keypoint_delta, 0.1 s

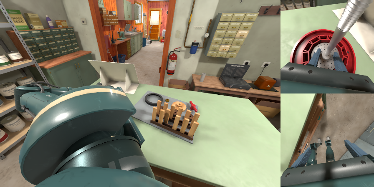R 390 308 -80, 0 100 0, 46 0 -89, 110. L -267 481 598, -42 71 56, 80 1 60, 42. Base. Head 63 35. Camera 1387, 0 58 81, 100 0 0

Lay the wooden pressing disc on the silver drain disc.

L501497498500501500500501500 B500500500
